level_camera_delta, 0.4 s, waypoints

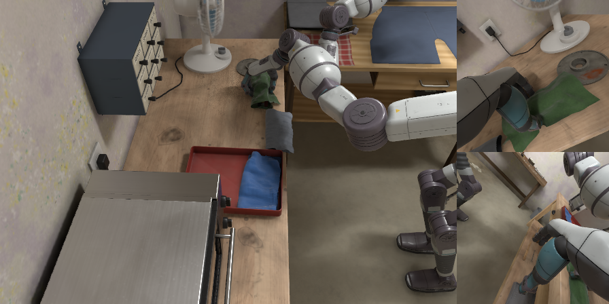R 325 1015 1280, -20 98 3, -9 1 -100, 110, tips 21 -7 153, 30 123 155, 5 123 154. L 82 1015 1254, 0 100 0, 100 0 -7, 53, tips 22 -19 153, 30 -92 154, 5 -92 154. Base. Camera 1855, -3 74 67, 100 4 0

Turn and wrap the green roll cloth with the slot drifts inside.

R502518499501500500499t500501500m500499500 L500501500500501500486t501485498i500509499m500504499 B501500500
